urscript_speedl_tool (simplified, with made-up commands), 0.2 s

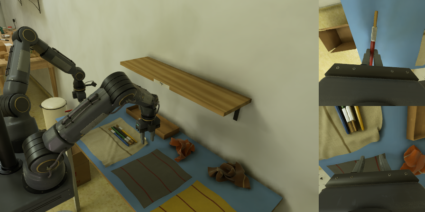R -19 716 950, 0 100 0, 86 0 52, 43. L -437 731 1266, 1 100 0, 45 -1 -89, 11. Base. Camera 784, 3 48 88, 100 -6 0

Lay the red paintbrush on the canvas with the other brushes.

right: speedl(in_tool([0.000, 0.000, 0.000, 0.00, 0.00, 0.00]), a=5)
right: rq_move(155)
left: speedl(in_tool([0.078, 0.141, -0.013, 0.00, -0.01, 0.71]), a=5)
left: rq_move(255)
set_base([0.000, 0.000, 0.00])
